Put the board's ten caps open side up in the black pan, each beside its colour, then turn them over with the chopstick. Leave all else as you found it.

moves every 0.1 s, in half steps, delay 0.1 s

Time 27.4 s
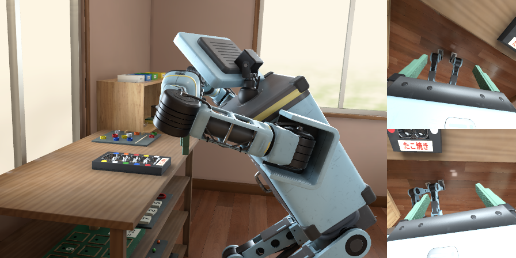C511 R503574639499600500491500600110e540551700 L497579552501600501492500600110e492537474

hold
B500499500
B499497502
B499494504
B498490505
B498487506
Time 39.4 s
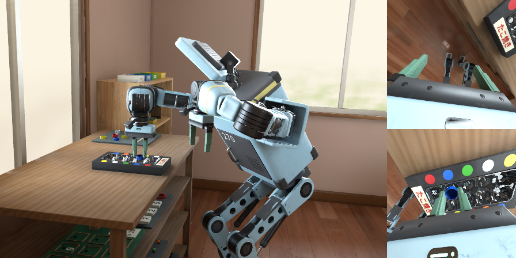C511 R450604611500600500401500516029e447551688 L509586591500600500454500589110e547547525

R502522504
R501516502
R500510500
R500504500500498500510
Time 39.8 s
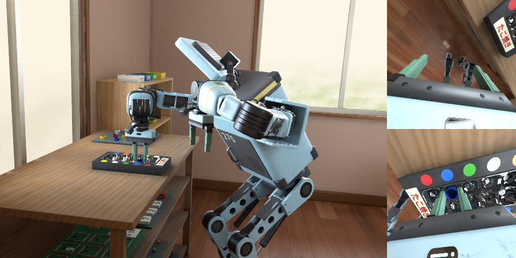C511 R450607611500600500401500516029e447553688 L509586591500600500454500589110e547547525

R500502500500498500506
hold
hold
hold
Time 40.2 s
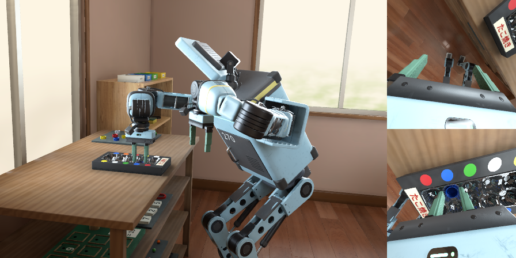C511 R450608611500600500401500515035e447553688 L509586591500600500454500589110e547547525

hold
R500486500
R499470503
R499456518
R498452538e495468537
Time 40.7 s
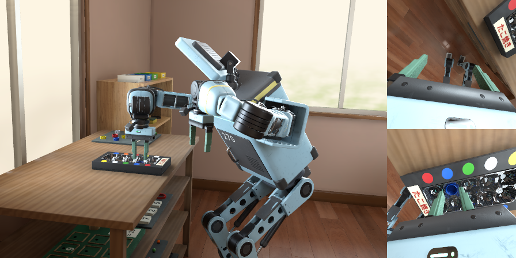C511 R450602613500600500401500515035e447550690 L509586591500600500454500589110e547547525

R497468574
R497486607
R497498627
R495498632500500500503e502500629
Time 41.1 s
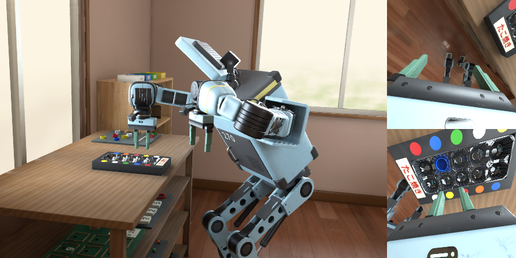C511 R449597634500600499401500515035e445548711 L509586591500600500454500589110e547547525

R495500632
R497500631
R497500631
R496502634
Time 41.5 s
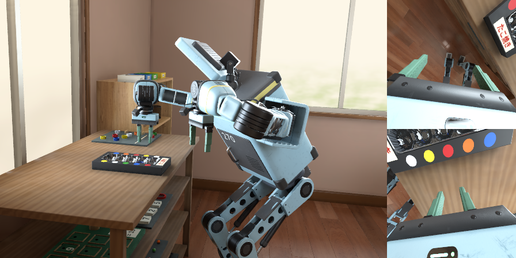C511 R448597663499600499401499516038e450550740 L509586591500600500454500589110e547547525

R495502632e560514626
R495500632e572514619
R497500631e582520610
R495502632e591524601
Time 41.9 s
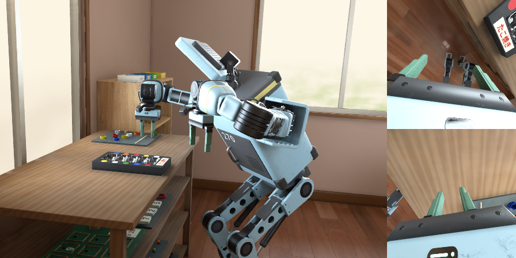C511 R448598692499600499401499515038e466554766 L509586591500600500454500589110e547547525

R495500632502500499500
R494500630502500499503
R494500630
R494500630
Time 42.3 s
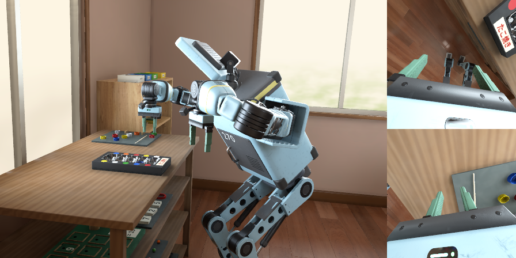C511 R447598721500600499401500515041e488560784 L509586591500600500454500589110e547547525

R493500629e589522540
R494500622e577522528
R496500592e557516518
R498502563e535506510
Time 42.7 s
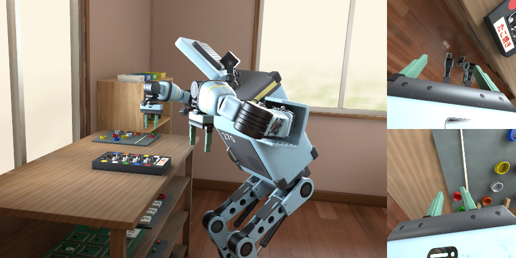C511 R446598746500600499401500515041e506564791 L509586591500600500454500589110e547547525

R498500529e516498501
R498500510
hold
hold
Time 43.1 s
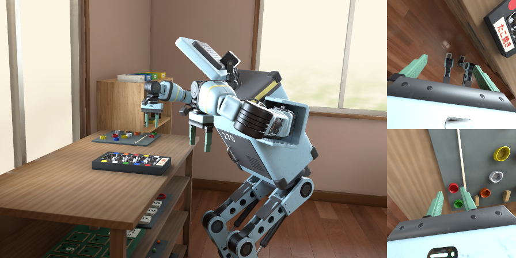C511 R446598750500600500401500515041e508564791 L509586591500600500454500589110e547547525

hold
hold
R499500498
R498500496
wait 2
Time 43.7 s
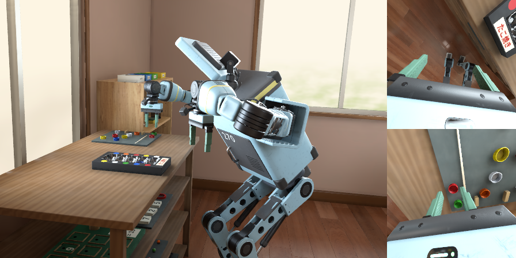C511 R446598750500600500401500515041e507564791 L509586591500600500454500589110e547547525

hold
R501520511
R500542520
R502548519
R501542513
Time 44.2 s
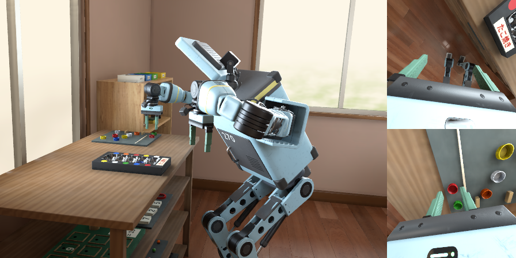C511 R446604752500600500401500516041e511564792 L509586591500600500454500589110e547547525

R500532504
R501524502
R500514500
R500508500
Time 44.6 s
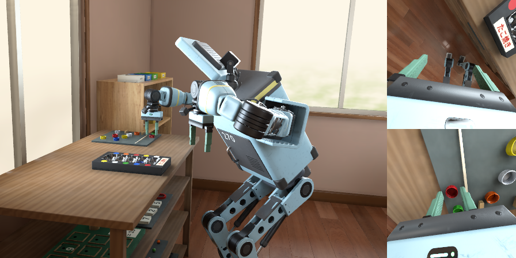C511 R446610753500600500401500516041e512564792 L509586591500600500454500589110e547547525

hold
hold
R500500500500502500483
hold
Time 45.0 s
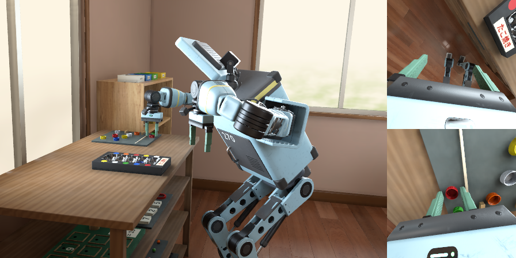C511 R446611753500600500401500516041e512564792 L509586591500600500454500589110e547547525

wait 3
R500500500500500500494
hold
hold
R500486500e495506498
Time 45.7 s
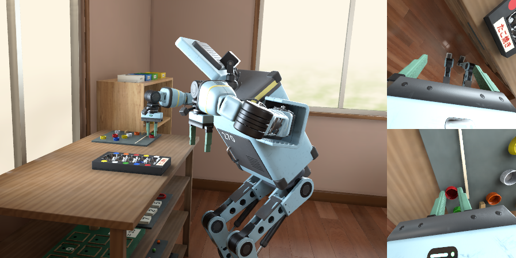C511 R446611753500600500401500516029e512564792 L509586591500600500454500589110e547547525

R499470498e492506497
R499450494e487500495
R501440484e480496494
R504452452e465494492
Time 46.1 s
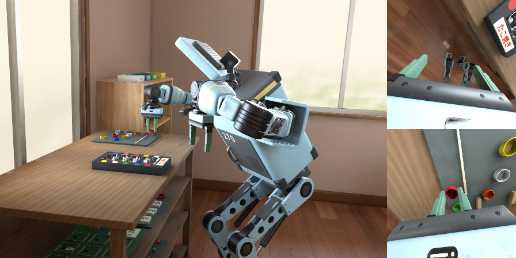C511 R446601752499600500401499516029e510564792 L509586591500600500454500589110e547547525

R509472419e448490487
R513488390e434486480
R516498376e419484471
R516502372
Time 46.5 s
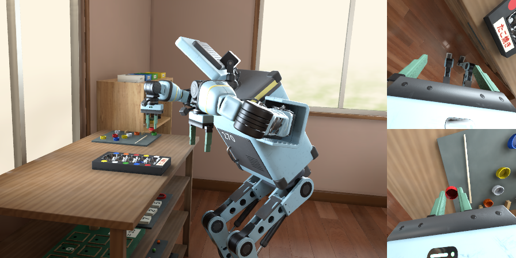C511 R448597730499600501401499516029e496561787 L509586591500600500454500589110e547547525

R516502372
R516502372
R516502372
R516502372
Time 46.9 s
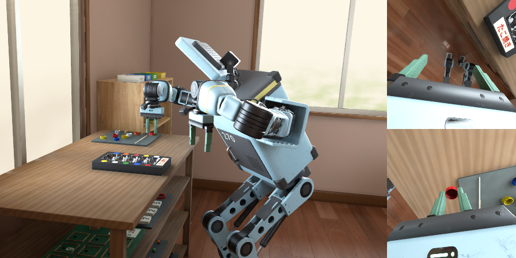C511 R451598701500600501401499516029e473557774 L509586591500600500454500589110e547547525

R514502372e406476400
R514502372e416476389
R514502372e426480382
R514502372e438482375
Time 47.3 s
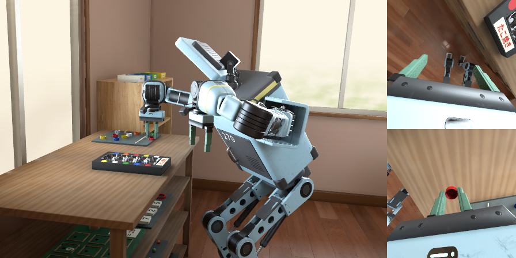C511 R454598673500600501401500516029e454552749 L509586591500600500454500589110e547547525

R513502371e449486371
R514502372e462492370
R513502371e475490369
R513502371e487492367
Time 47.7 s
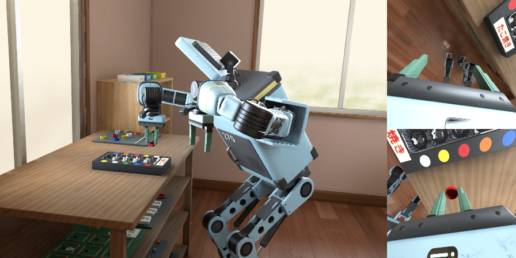C511 R457598645500600501401500516029e445549720 L509586591500600500454500589110e547547525

R514502372e498494376
R513502375e508496379
R512500382
R509502410
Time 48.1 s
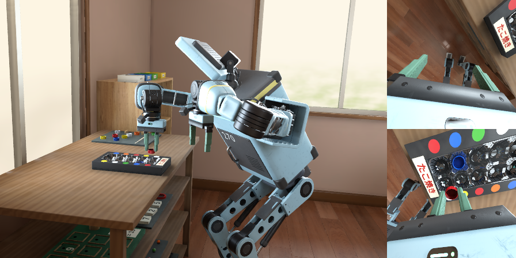C511 R461599617500600501401500516029e446548693 L509586591500600500454500589110e547547525

R504502441
R500500471
R498498492
hold
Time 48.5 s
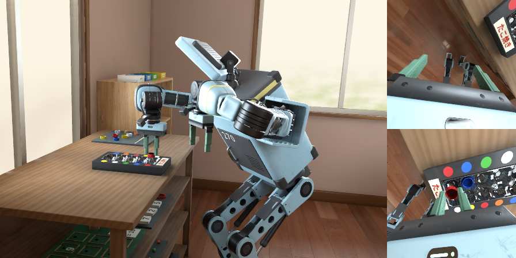C511 R461599609500600500401500516029e448549685 L509586591500600500454500589110e547547525

R498500501
hold
R500500500
R500506500
R500516500
R500524500
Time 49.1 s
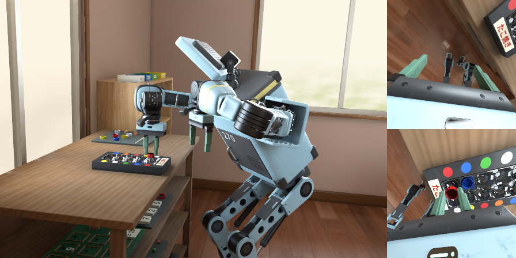C511 R461600609500600500401500516029e448550685 L509586591500600500454500589110e547547525

R500526500
R498522501
R498514501
R500510500
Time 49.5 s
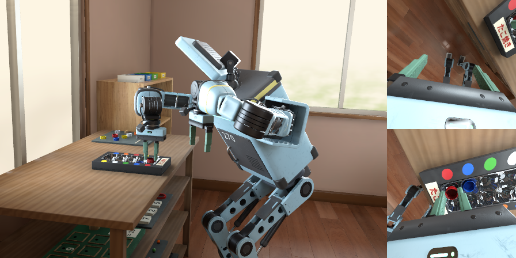C511 R461605609500600500401500516029e448552685 L509586591500600500454500589110e547547525

hold
R502504499500498500510
R500502500500498500506
R500500500
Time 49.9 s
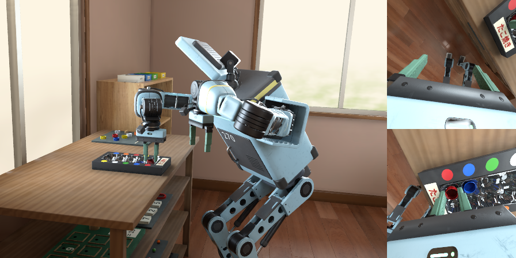C511 R461606609500600500401500515035e448553685 L509586591500600500454500589110e547547525

hold
hold
hold
R500488500e501484502
R497474503e501480502
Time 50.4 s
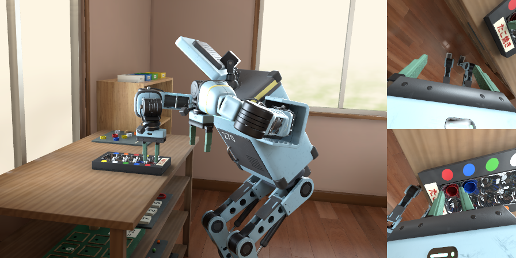C511 R461605609500600500401500516035e448552685 L509586591500600500454500589110e547547525

R489464518e497480517
R476462538
R458474566
R443488590
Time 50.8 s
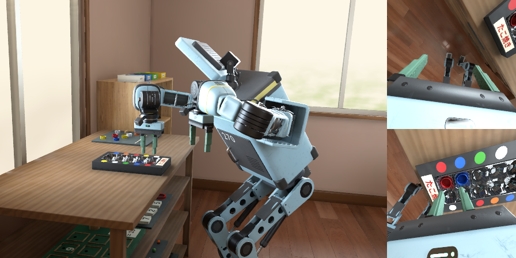C511 R456598618500600500401500515035e446548694 L509586591500600500454500589110e547547525

R437498602e487502605
R433500603500500500503
R433502603
R434504605
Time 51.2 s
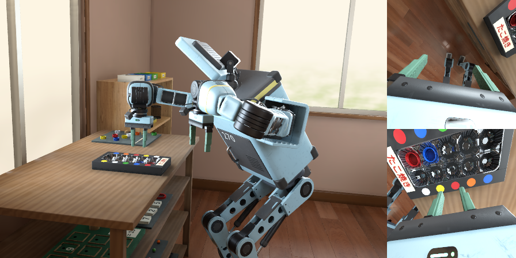C511 R442598640500600499401500515038e445550717 L509586591500600500454500589110e547547525

R433500603e513504591
R433500603e520502590
R433500603e522506582
R434502605e525506572
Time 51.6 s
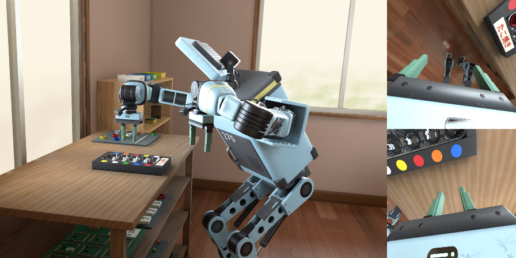C511 R427598663500600499401500515038e449552737 L509586591500600500454500589110e547547525

R434502605
R433500603
R433502603
R431500604503502501503
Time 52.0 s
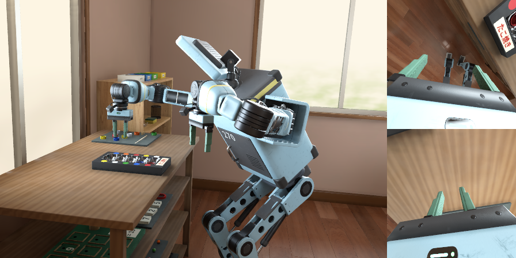C511 R413598687500600499401500515038e455554751 L509586591500600500454500589110e548547525

R433500603
R433500603
R431500604
R433500603e509494514
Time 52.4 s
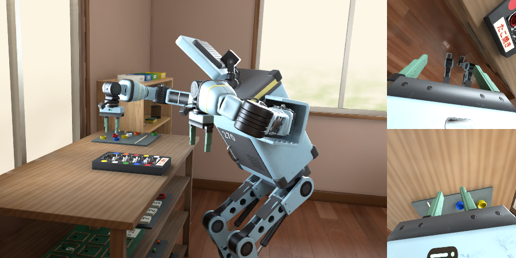C511 R398598710500600500401500516041e458555756 L509586591500600500454500589110e548547525

R435500603
R438498595
R453500570
R470502545
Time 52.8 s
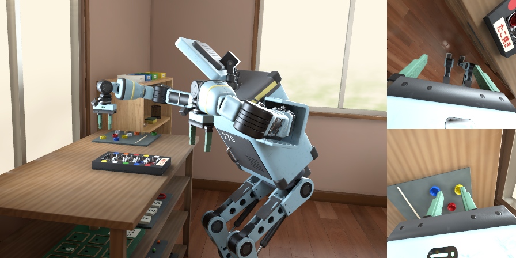C511 R386598730500600499401500516041e458555756 L509586591500600500454500589110e547547525

R485500520
hold
hold
hold
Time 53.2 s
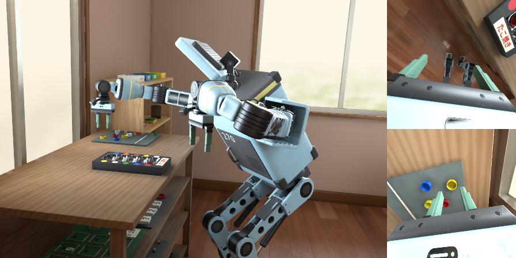C511 R384598732500600500401500516041e457555755 L509586591500600500454500589110e547547525

R500520500
R500540500
R500546500
R500542500
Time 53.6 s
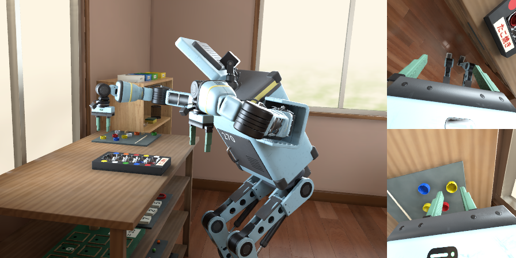C511 R384605732500600500401500516041e457557756 L509586591500600500454500589110e547547525

R500532500
R500522500
R500514500
R500508500500498500500
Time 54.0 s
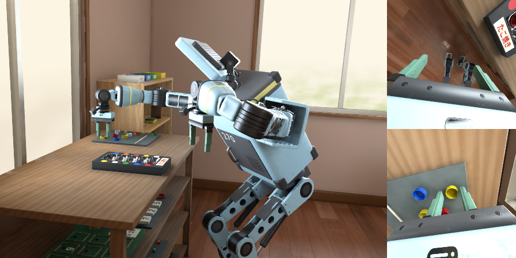C511 R384611732500600500401500516041e457559756 L509586591500600500454500589110e547547525

hold
hold
R500500500500500500484
hold
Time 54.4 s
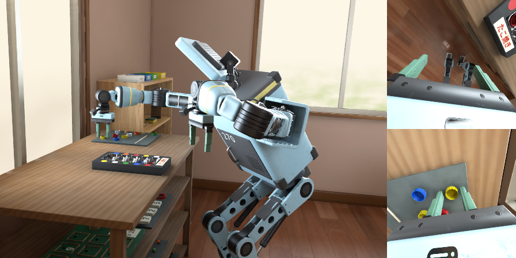C511 R384611732500600500401500515031e457559756 L509586591500600500454500589110e547547525

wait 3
R500500500500500500494
hold
hold
R500488500
R500472500e497484497
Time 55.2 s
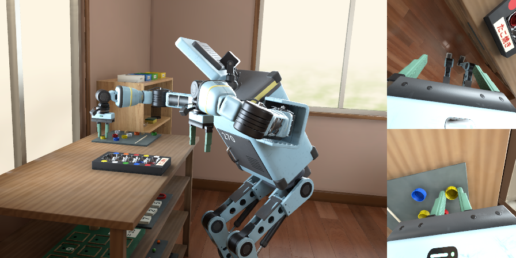C511 R384610732500600500401500515029e457559756 L509586591500600500454500589110e547547525

R500454496
R503442488
R511452462
R519468432
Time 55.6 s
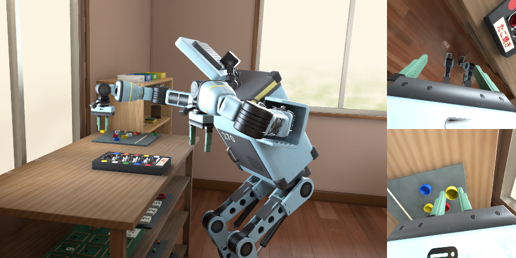C511 R385599729500600500401500516029e457555755 L509586591500600500454500589110e547547525

R527486406
R531496391e483492473
R534502383e482492466
R533502381e478492457
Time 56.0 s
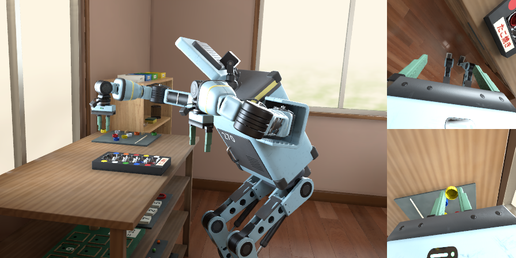C511 R391597706500600500401500515029e454553749 L509586591500600500454500589110e547547525

R534504383
R535502385
R535502385
R534502383e477494431
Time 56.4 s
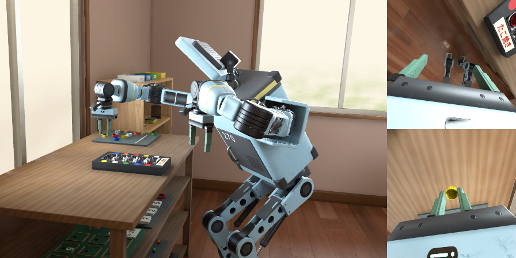C511 R399598680500600500401500515029e449553738 L509586591500600500454500589110e547547525

R534502383e479494426
R532500384e485492423
R532500384
R532500384
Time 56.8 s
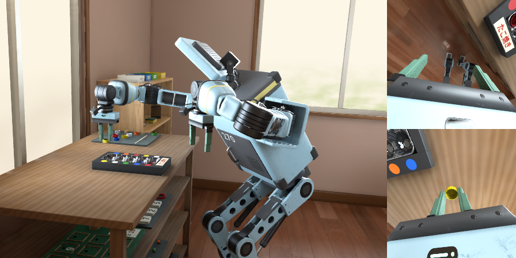C511 R406598655500600500401500515029e445552720 L509586591500600500454500589110e547547525

R534504383
R534504383
R534502387e509494401
R529500396e516492405
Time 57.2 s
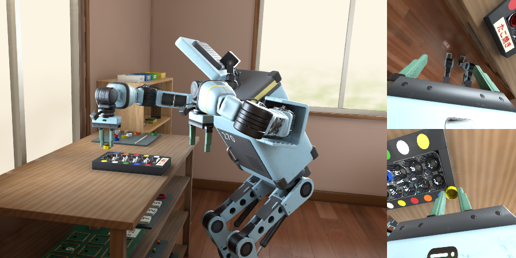C511 R413599629501600501401501515029e445552698 L509586591500600500454500589110e547547525

R522498419499500503500e516498429
R514502449e512500455
R505500478
R501500493
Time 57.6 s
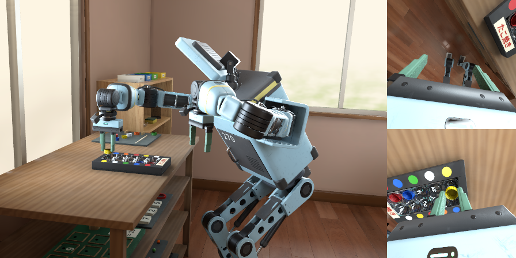C511 R417599617500600501401500516029e448551686 L509586591500600500454500589110e547547525

R500502500
hold
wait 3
R501500502
hold
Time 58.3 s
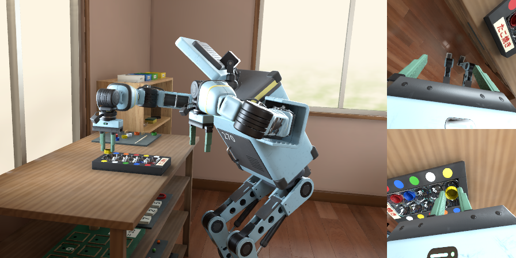C511 R417599617500600500401500515029e448551687 L509586591500600500454500589110e547547525

hold
hold
R501510502
R501522502
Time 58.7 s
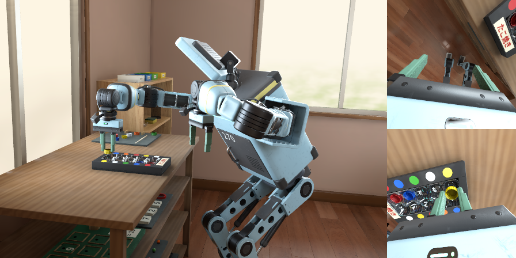C511 R417600617500600500401500515029e447552687 L509586591500600500454500589110e547547525

R501526502
R503524501
R501518502
R500512500
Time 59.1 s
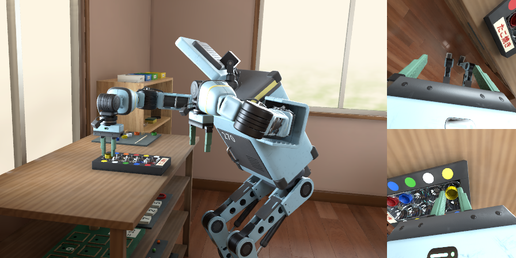C511 R417605617500600501401500515029e447554688 L509586591500600500454500589110e547547525

R500508500
R500504500499502498510
R500502500499502498506
R500500500500500500500
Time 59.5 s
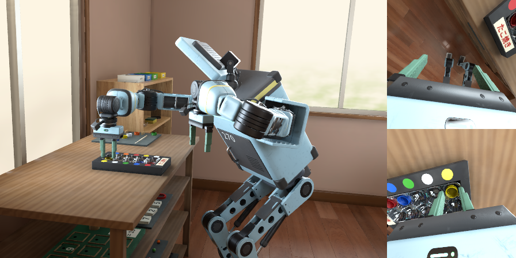C511 R417606617500600500401500516037e447555688 L509586591500600500454500589110e547547525

hold
hold
hold
hold
